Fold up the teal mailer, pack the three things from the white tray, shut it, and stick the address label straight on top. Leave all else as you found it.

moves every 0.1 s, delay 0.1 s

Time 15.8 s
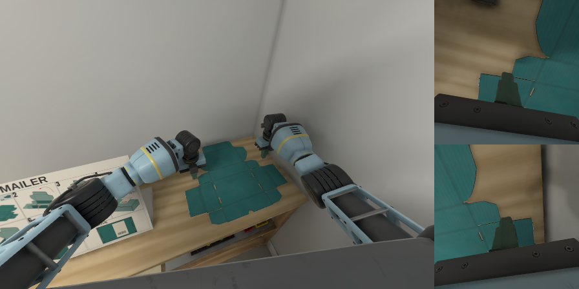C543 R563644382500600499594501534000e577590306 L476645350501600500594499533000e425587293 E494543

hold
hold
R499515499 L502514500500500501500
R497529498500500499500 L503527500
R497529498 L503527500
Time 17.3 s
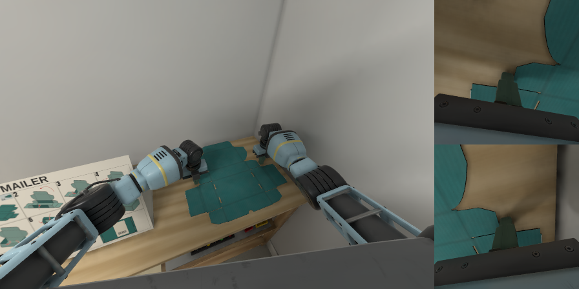C543 R562656382501600500594500534000e573591306 L477656351500600501594499533000e429591292 E494543

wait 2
R496502498 L504501502
R493501497500500501500 L507500503
R493500498 L507500503500500500500
hold
R495498500 L504498502
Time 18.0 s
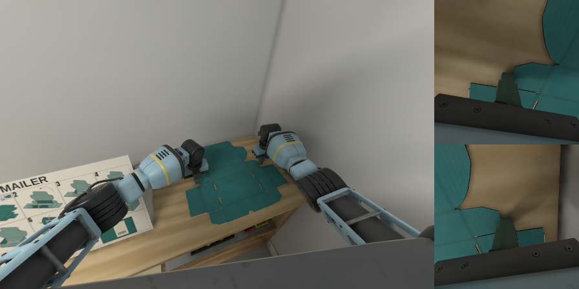C543 R561656381500600500594500534000e574592305 L478656351499600500594501533000e431591292 E494543

R495495500 L504495502
R495491499 L505490502e499493503
R494488498 L506487502
R492486498 L508485502
R490486497 L510485502
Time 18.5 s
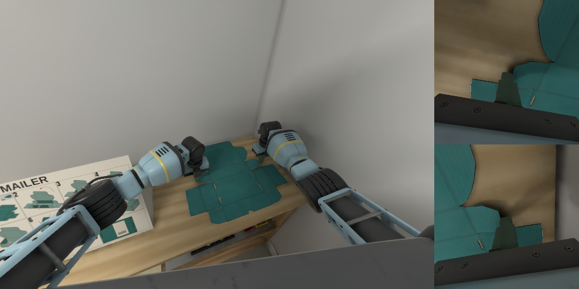C543 R560652381501600501594499534000e575593305 L479653352499600500594501534000e431589293 E494543

R487485496 L513484504
R487489496 L513487504
R497503500 L504501501
R508518504 L493516497
R511524505 L488524495
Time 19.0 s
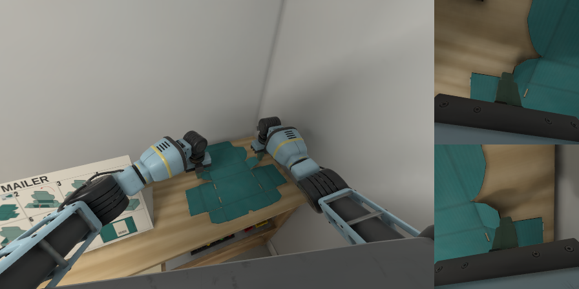C542 R558647381501600501594499534000e575593305 L481647353499600500594501534000e432587295 E494543

R509522504 L490522496
R506512503 L494513498
L497505499
hold
hold
